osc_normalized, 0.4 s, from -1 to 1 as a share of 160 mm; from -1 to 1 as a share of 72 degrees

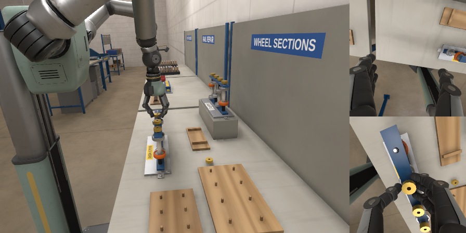R 397 -19 173, 1 0 -100, 94 -34 1, 27, tips 0 -21 145, 23 15 147, 0 24 147, -23 16 147. L 424 331 301, 1 0 -100, 0 -100 0, 126, tips 0 76 145, 23 -74 147, 0 -74 147, -23 -74 147. Base. Camera 332 -915 488, 15 93 -35, 98 -17 -5

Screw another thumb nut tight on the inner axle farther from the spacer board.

[0.008, 0.006, 0.001, 0.002, -0.003, -0.646, 0.88, 0.000, 0.186, -0.099, 0.000, -0.086, -0.042, 0.000, -0.122, -0.043, 0.000, -0.091, -0.040, -0.001, 0.003, 0.000, 0.000, 0.000, 0.000, -1.00, 0.000, 0.000, 0.000, 0.000, 0.000, 0.000, 0.000, 0.000, 0.000, 0.000, 0.000, 0.000, 0.000, 0.000, 0.000]
